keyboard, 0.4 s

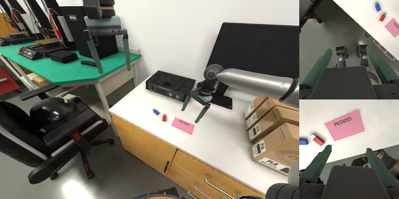R 209 415 355, -17 98 -7, 54 3 -84, 80. L -117 153 334, 0 100 0, 97 0 25, 80. Camera 546, 0 66 75, 100 0 0

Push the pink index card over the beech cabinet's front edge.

R> d5 r1 w12 i2 e5 l7
